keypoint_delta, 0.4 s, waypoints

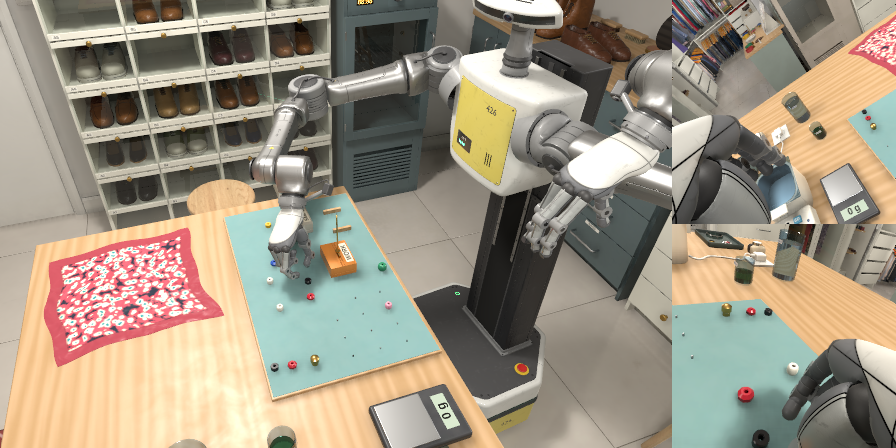R -84 850 892, 30 94 -19, -53 0 -85, 15, tips 16 28 122, 18 72 123, 6 47 80, -11 43 71. L 329 472 584, 0 100 0, 92 0 40, 104, tips 9 10 133, 25 -112 135, 6 -113 135, -11 -113 131. Base. Camera 888, 0 62 78, 100 1 0

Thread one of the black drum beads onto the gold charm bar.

R514515490496502498500502506t500500500i499500500m500500500r500500500 L501501499499499500499499500 B500500500
